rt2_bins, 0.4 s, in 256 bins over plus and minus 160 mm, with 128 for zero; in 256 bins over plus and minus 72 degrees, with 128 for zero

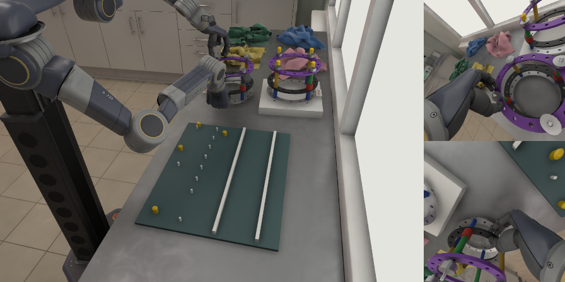R 496 211 52, 12 94 -31, -4 -31 -95, 0, tips 15 39 123, 24 53 125, 6 53 126, -10 43 56, -22 42 51. L 461 358 139, 1 0 -100, -75 -66 -1, 34, tips 15 -22 125, 23 -72 125, 6 -71 126, -10 -40 66, -21 -39 60. Base. Camera 548 -823 641, -9 78 -62, 100 8 -4

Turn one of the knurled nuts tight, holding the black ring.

0 128 128 128 128 128 128 255 128 128 128 128 128 128 128 128 128 128 128 128 128 128 128 128 128 128 128 128 131 163 128 128 128 128 128 128 128 128 128 128 128 128 128 128 128 128 128 128
